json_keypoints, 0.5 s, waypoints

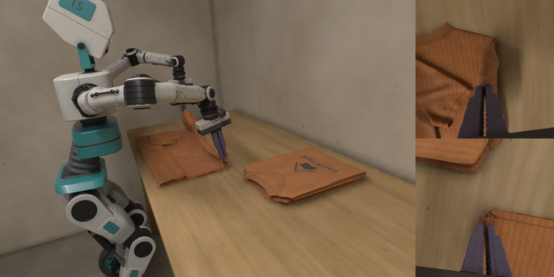R 501 -348 854, 20 1 -98, -98 -3 -20, 5. L 497 160 951, -1 0 -100, 100 3 -1, 5. Base. Camera 107 -1317 1284, 31 89 -32, 93 -36 -10
{"right": {"points": [477.2, -349.0, 971.2, 513.4, -347.9, 856.1, 488.6, -348.7, 851.1]}, "left": {"points": [498.0, 160.0, 1070.7, 508.9, 160.4, 950.6, 484.3, 159.8, 950.9]}, "base": [0.0, 0.0, 0.000]}

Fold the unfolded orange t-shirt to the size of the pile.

{"right": {"points": [440.7, -385.6, 971.3, 477.4, -388.4, 856.3, 451.1, -386.9, 851.0]}, "left": {"points": [511.2, 112.0, 1070.7, 523.3, 111.0, 950.6, 496.9, 112.9, 950.8]}, "base": [0.0, 0.0, 0.084]}
